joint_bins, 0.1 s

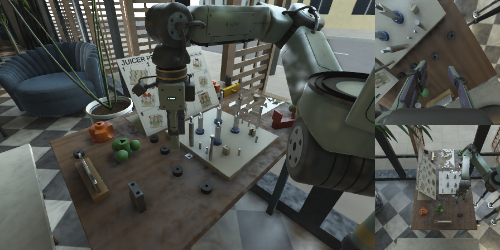R joints 58 110 -67 134 -60 92 32, 517 85 149, 0 -1 -100, -76 65 0, 48. Torso joints 612. Base. Camera 211 308 422, 64 -55 -54, -66 -75 -1

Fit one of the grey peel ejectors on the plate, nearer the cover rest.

112 128 123 125 124 127 169 103 128 128 128 128
